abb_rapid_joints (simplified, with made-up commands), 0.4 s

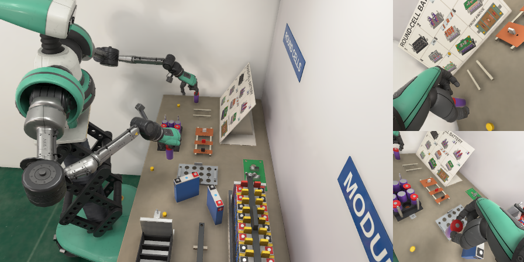R joints -8 80 -2 135 63 -51 41, 387 -217 1001, -5 24 -97, 98 21 0, 13, tips 15 28 124, 15 67 125, 6 44 63, -10 43 56, -22 42 51. L joints 34 47 -37 95 37 -61 10, 561 277 910, 6 19 -98, -95 31 1, 32, tips 14 -14 125, 15 -79 126, 6 -43 74, -10 -40 66, -21 -39 59. Torso joints 338. Base. Camera 322 -1040 1785, 16 74 -65, 98 -20 1
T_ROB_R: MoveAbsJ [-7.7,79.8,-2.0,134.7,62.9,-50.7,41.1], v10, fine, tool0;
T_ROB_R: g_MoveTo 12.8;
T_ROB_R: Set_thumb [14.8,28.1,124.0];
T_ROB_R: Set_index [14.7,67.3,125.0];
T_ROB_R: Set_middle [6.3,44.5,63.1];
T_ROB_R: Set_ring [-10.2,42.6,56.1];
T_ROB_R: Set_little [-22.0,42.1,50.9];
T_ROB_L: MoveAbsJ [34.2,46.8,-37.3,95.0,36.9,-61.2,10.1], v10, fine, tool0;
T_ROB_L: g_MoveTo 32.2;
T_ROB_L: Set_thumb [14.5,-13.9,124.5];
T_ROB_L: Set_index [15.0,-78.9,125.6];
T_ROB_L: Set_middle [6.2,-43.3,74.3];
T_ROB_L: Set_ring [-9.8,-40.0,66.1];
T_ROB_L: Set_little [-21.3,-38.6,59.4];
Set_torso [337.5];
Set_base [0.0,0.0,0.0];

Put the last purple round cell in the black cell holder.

T_ROB_R: MoveAbsJ [15.5,62.6,-22.8,131.8,55.2,-63.5,38.2], v300, fine, tool0;
T_ROB_R: g_MoveTo 0.0;
T_ROB_R: Set_thumb [16.2,44.1,119.2];
T_ROB_R: Set_index [17.3,51.0,120.3];
T_ROB_R: Set_middle [6.3,44.6,63.1];
T_ROB_R: Set_ring [-10.7,42.1,56.5];
T_ROB_R: Set_little [-21.4,41.8,50.9];
T_ROB_L: MoveAbsJ [37.5,44.7,-37.4,85.4,36.6,-57.5,5.6], v150, fine, tool0;
T_ROB_L: Set_thumb [14.6,-13.6,124.5];
T_ROB_L: Set_index [15.1,-78.8,125.5];
T_ROB_L: Set_middle [6.2,-43.1,74.2];
T_ROB_L: Set_ring [-9.8,-40.1,66.0];
T_ROB_L: Set_little [-21.2,-39.3,59.1];
Set_base [0.1,0.1,0.0];
